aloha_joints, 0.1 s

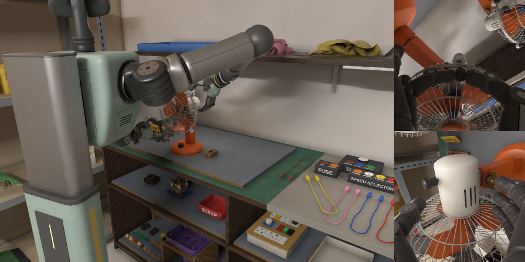R joints -59 132 47 99 -11 34 -95, 619 -113 1056, 18 78 -60, -13 -59 -80, 93, tips 0 -56 144, 23 54 146, 0 54 147, -23 54 146. L joints 94 6 -145 121 -40 -112 46, 532 49 932, 97 -23 0, 16 69 70, 10, tips 0 16 128, 23 -78 145, 0 -12 130, -23 -78 145. Torso joints 710. Base. Camera -673 -732 1369, 85 41 -31, 43 -90 -2
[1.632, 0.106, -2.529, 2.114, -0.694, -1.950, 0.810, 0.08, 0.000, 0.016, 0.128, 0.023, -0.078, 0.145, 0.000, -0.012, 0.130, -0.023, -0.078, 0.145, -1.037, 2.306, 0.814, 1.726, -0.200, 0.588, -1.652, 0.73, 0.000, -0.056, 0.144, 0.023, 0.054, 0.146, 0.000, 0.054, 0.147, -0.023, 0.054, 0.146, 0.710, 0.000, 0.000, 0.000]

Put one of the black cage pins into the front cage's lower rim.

[1.632, 0.106, -2.529, 2.114, -0.695, -1.950, 0.810, 0.00, 0.000, 0.003, 0.121, 0.023, -0.078, 0.145, 0.000, 0.012, 0.111, -0.023, -0.078, 0.145, -1.042, 2.311, 0.816, 1.724, -0.196, 0.583, -1.649, 0.73, 0.000, -0.056, 0.144, 0.023, 0.054, 0.146, 0.000, 0.054, 0.147, -0.023, 0.054, 0.146, 0.710, 0.000, 0.000, 0.001]
